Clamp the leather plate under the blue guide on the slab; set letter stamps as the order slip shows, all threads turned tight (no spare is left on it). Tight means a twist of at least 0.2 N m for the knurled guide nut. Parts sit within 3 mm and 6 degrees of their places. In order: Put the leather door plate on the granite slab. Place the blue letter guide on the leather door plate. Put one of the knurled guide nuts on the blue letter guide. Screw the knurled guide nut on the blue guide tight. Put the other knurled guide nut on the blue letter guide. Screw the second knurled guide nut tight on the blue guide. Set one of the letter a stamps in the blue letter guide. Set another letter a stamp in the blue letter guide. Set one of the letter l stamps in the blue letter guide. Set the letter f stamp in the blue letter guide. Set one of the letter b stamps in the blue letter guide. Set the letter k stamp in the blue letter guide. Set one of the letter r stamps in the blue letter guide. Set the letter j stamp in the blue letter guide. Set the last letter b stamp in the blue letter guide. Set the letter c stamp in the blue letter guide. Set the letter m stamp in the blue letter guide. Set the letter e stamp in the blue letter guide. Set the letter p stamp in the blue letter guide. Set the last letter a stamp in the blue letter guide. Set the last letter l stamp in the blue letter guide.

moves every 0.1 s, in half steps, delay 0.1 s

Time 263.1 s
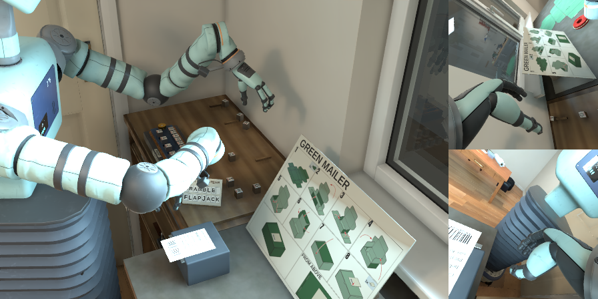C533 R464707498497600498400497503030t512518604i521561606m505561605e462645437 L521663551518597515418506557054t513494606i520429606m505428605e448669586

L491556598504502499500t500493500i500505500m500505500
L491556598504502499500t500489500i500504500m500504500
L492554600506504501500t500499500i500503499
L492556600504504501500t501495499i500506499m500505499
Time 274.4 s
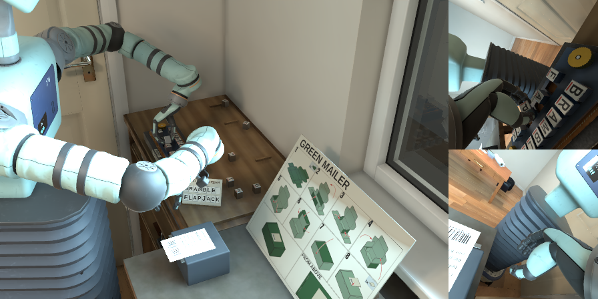C533 R464707498497600498400497503030t512518604i521561606m505561605e462645437 L454715590514594470591500541014t513475604i520449605m505448605e409648638

hold
hold
hold
L499484496
L499468496
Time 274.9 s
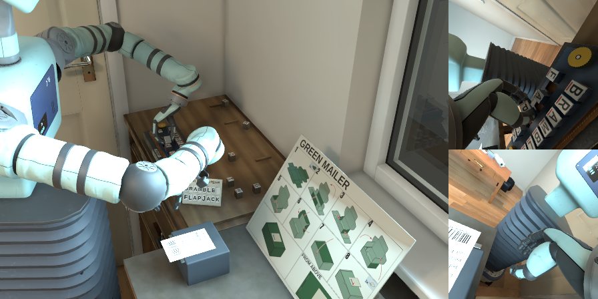C533 R464707498497600498400497503030t512518604i521561606m505561605e462645437 L454715590514594470591499541014t513475604i520449605m505448605e409648638

L498474498
L496492499
L496512497
L498526498
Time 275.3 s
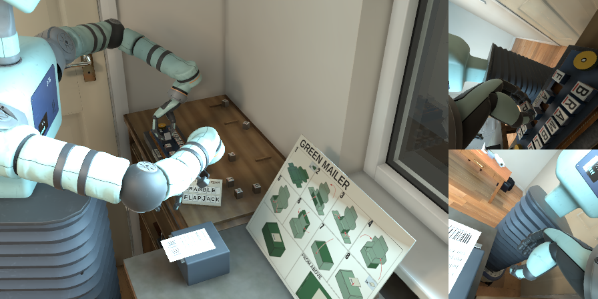C533 R464707498497600498400497503030t512518604i521561606m505561605e462645437 L454711590514594470591499541014t513475604i520449606m505448605e409646639

L498520500500498500500
hold
hold
hold
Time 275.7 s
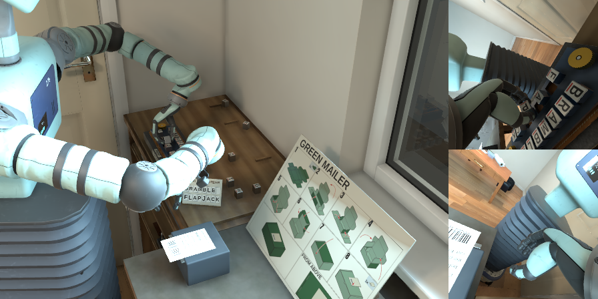C533 R464707498497600498400497503030t512518604i521561606m505561605e462645437 L454715590514594470591500542014t513475604i520449606m505448605e409648638

hold
hold
hold
L501482496t503484495i499509497
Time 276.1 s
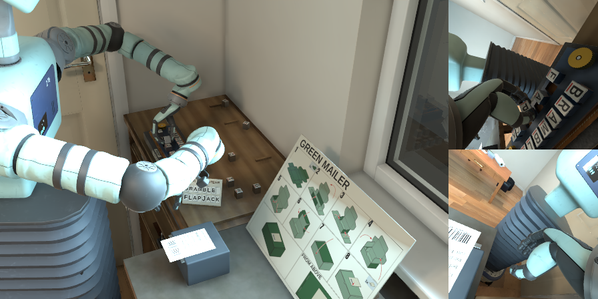C533 R464707498497600498400497503030t512518604i521561606m505561605e462645437 L454715590514594470591500542014t513475604i520449606m505448605e409648638

L503468496502500502500
L518470501510500504500
L539482508521502507500
L563492514532502513500
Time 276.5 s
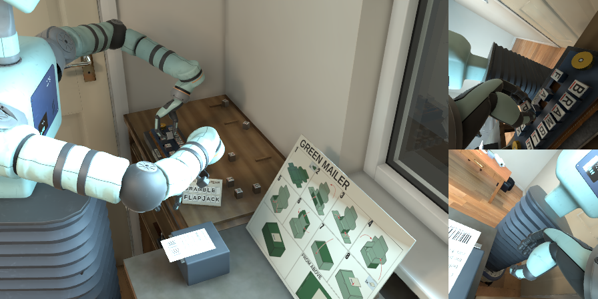C533 R464707498497600498400497503030t512518604i521561606m505561605e462645437 L457710591512596474591500542014t514475604i521449605m505448605e411646638

L578498516540500514500
L574514516539500512500
L563532514535500512500
L561546514533500511500
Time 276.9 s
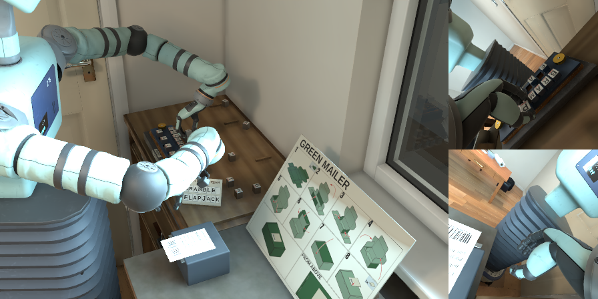C533 R464707498497600498400497503030t512518604i521561606m505561605e462645437 L473713595501600500591499541014t514475604i521449605m505448605e428647628

L561554514533502509500
L543546509525502506500
L520534503514500502500
L504518501506500499500
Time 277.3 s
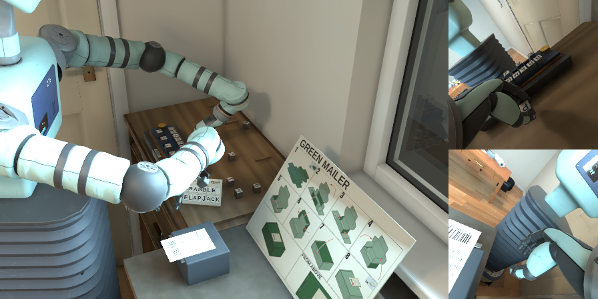C533 R464707498497600498400497503030t512518604i521561606m505561605e462645437 L484724599493598520592498540014t514475604i521449605m505448605e443654611

hold
hold
hold
hold
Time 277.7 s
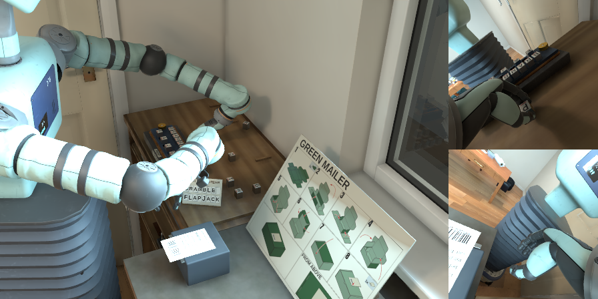C533 R464707498497600498400497503030t512518604i521561606m505561605e462645437 L484726599494598521592497540014t514475604i521449605m505448605e444655609

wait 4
L498498500
hold
L498496500
hold
hold
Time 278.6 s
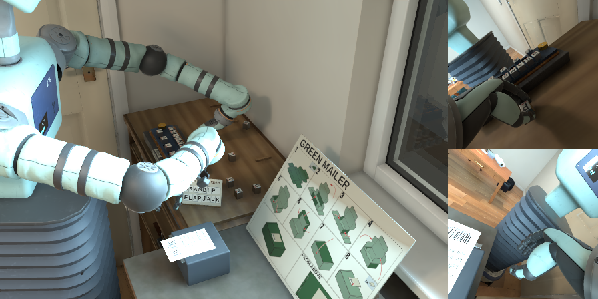C533 R464707498497600498400497503030t512518604i521561606m505561605e462645437 L484726599494598521592497540014t514475604i521449605m505448605e444656609

hold
L498498498
L498504498
L496508497
L496508499
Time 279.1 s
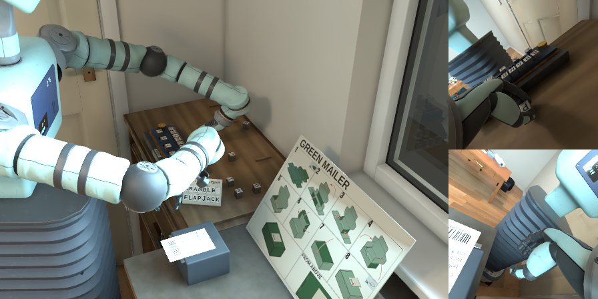C533 R464707498497600498400497503030t512518604i521561606m505561605e462645437 L484727599494598521592497540014t514475604i521449605m505448605e444656608

L498506500
L498502498
L496496497
hold
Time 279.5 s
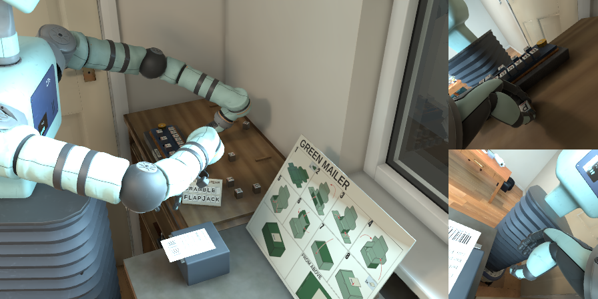C533 R464707498497600498400497503030t512518604i521561606m505561605e462645437 L484728599494597521592497540014t514475604i521449605m505449605e444657607

hold
L498496500
Lt501483495m499506498
hold
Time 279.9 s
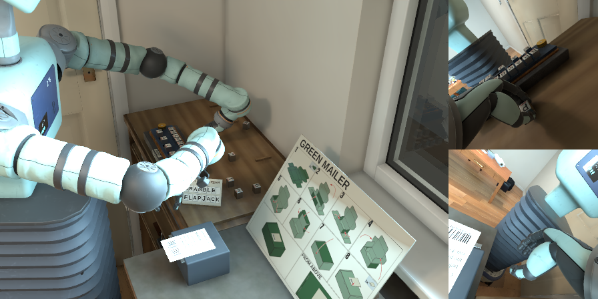C533 R464707498497600498400497503030t512518604i521561606m505561605e462645437 L484728600494597521592497540014t514475604i521449605m505448605e444657608

L498498498t500486496i498507498m500505498
Lt501495499i499503499m500502499
Lt501501500i500499500m501500500
Lt501501500m500499500
Lt500502500i500498500m500498500
Lt500502500i500498500
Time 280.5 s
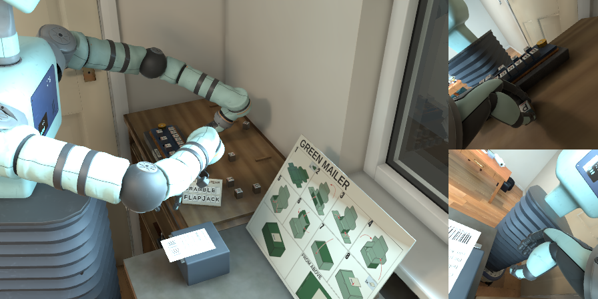C533 R464707498497600498400497503030t512518604i521561606m505561605e462645437 L484728599494597521592497540017t514477605i521447606m506447606e444657607

Lt500505500i500494500m500494500
Lt500506500i500493500m500492500
Lt499503500i499494500m500491500
Lm500493500
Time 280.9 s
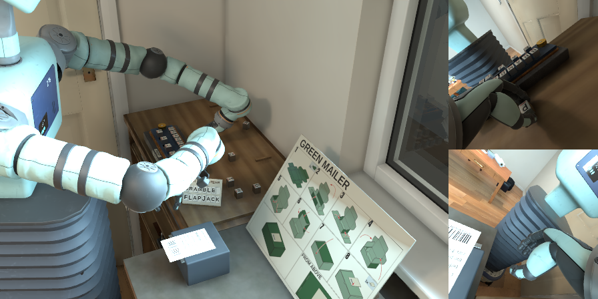C533 R464707498497600498400497503030t512518604i521561606m505561605e462645437 L484729599494598521592497540026t514481605i521442606m505443605e444657607

Li499499500m500495500
hold
hold
Lm500497501
L496492497
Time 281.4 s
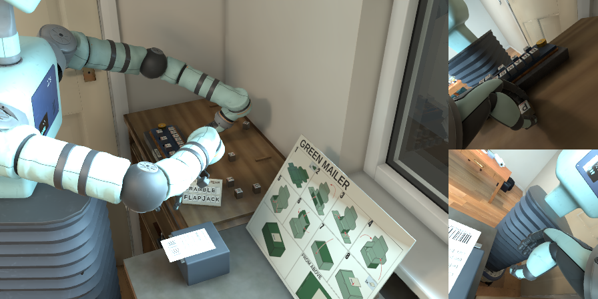C533 R464707498497600498400497503030t512518604i521561606m505561605e462645437 L484729600494598521592497540031t513482605i520439606m505438604e444657607

L496478497m500498501
L496462497
L498460502490500496500m500502500
L499470504479502495500m500503500
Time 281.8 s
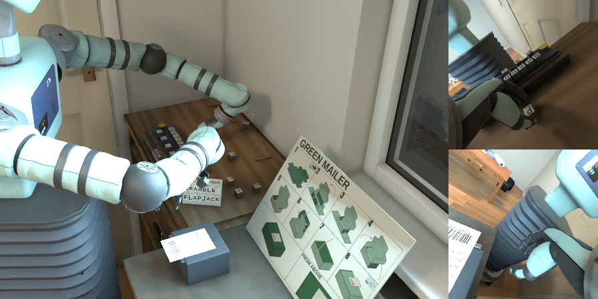C533 R464707498497600498400497503030t512518604i521561606m505561605e462645437 L484724599494598520592497540032t513482605i520439606m505436605e444655610

L499486504473502494500
L499496506473502494500
L500498502483502495500
L498498500494500497500
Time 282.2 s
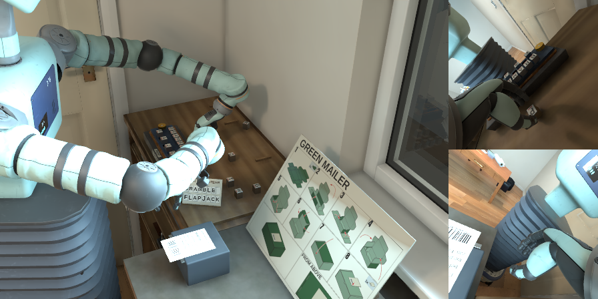C533 R464707498497600498400497503030t512518604i521561606m505561605e462645437 L485722600499600502592500539030t513482605i520439606m505439605e440654614

hold
hold
L498496498500500500500
hold
hold
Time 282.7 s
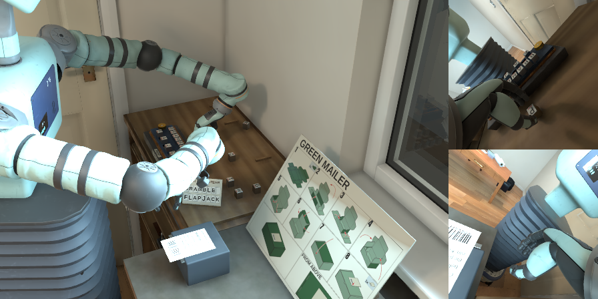C533 R464707498497600498400497503030t512518604i521561606m505561605e462645437 L485722600500600500592500539030t513482605i520439606m505439605e440654615

L496512499500498500500t500497500i500503500m500503500
L496524499500494500500t500495500i500506500m500505500
L496516499t500495500i500506500m500505500
L498504498t500495500i500506500m500505500
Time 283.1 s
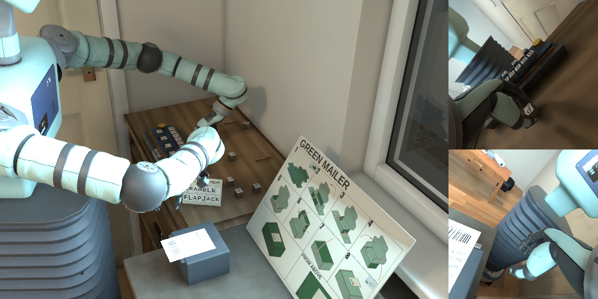C533 R464707498497600498400497503030t512518604i521561606m505561605e462645437 L485725600500600500591500541026t513480605i520442606m505441605e440656614

L498498498t500495500i500506500m500505500
Lt500496500i500507500m500506500
Lt500499499i500502499m500501499
Lt500492497i499504498m500503498
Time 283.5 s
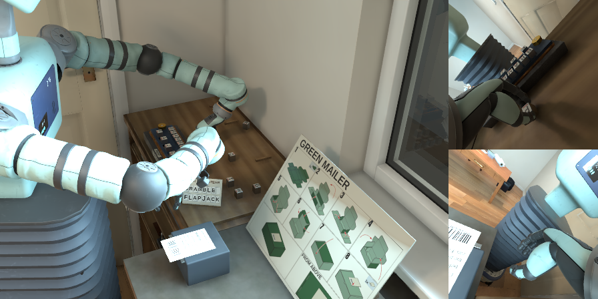C533 R464707498497600498400497503030t512518604i521561606m505561605e462645437 L485726600500600500591500541016t513476605i521448606m505447606e440657613

Lt501485495i498506497m500505497
Lt502482494i498508497m500507497
L496492497
L494474497t502484495m499507497
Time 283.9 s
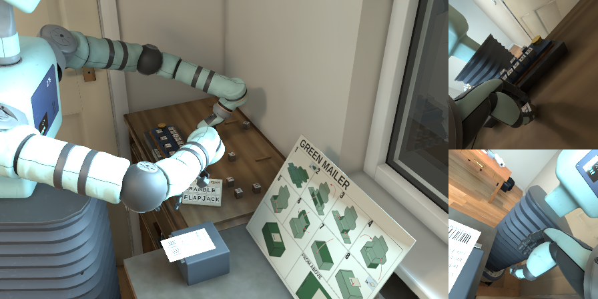C533 R464707498497600498400497503030t512518604i521561606m505561605e462645437 L485726600500600500591500541014t513474604i520448605m506447605e440657613

L490456496
L469444491
L442436485
L426438480
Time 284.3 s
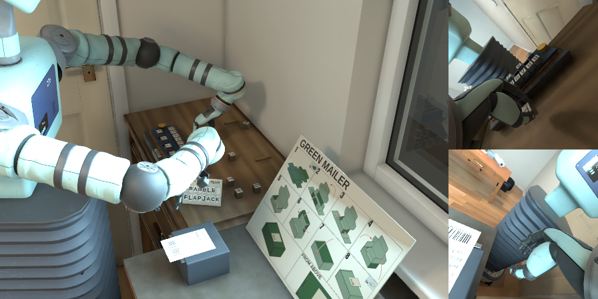C533 R464707498497600498400497503030t512518604i521561606m505561605e462645437 L482718599500600501591500541014t513474604i520448605m505447605e437652619

L421446477498502502500
L413468474
L411488474
L426500478500500502500
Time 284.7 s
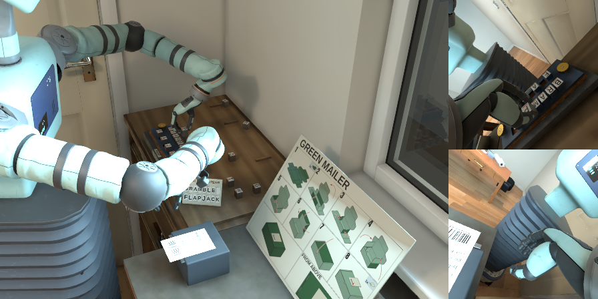C533 R464707498497600498400497503030t512518604i521561606m505561605e462645437 L465708595501600500592499540014t513474604i520448605m505447605e425644631

L446510485
L469526491
L488534496
L496522497
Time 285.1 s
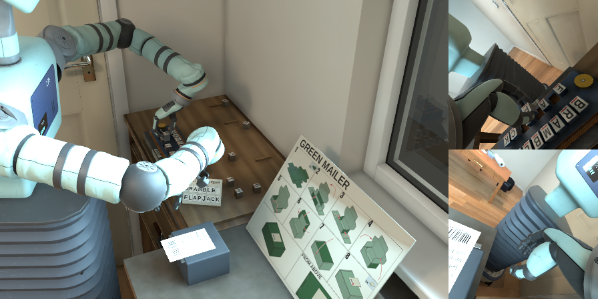C533 R464707498497600498400497503030t512518604i521561606m505561605e462645437 L453711591500600500592500540014t513474604i520448605m505447605e418645635

hold
hold
hold
hold
